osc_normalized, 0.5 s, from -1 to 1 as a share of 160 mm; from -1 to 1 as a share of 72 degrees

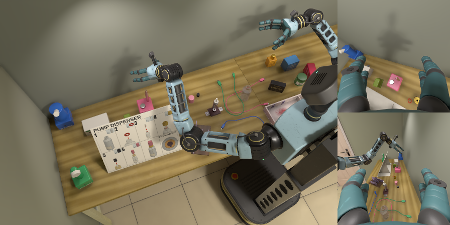R 464 -114 402, 18 97 -17, 98 -19 -5, 112, tips 19 -66 131, 19 66 131, -19 66 131, -19 -66 131. L 638 451 333, 74 24 -63, 17 -97 -17, 112, tips 19 66 131, 19 -66 131, -19 -66 131, -19 66 131. Base. Camera -139 738 1472, 41 -21 -89, -51 -86 -3

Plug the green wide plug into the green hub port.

[0.108, 0.218, -0.168, 0.285, 0.820, -0.094, -1.00, 0.000, 0.000, 0.000, 0.000, 0.000, 0.000, 0.000, 0.000, 0.000, 0.000, 0.000, 0.000, 0.000, 0.000, 0.000, 0.000, 0.000, 0.000, -1.00, 0.000, 0.000, 0.000, 0.000, 0.000, 0.000, 0.000, 0.000, 0.000, 0.000, 0.000, 0.000, 0.000, 0.000, 0.000]
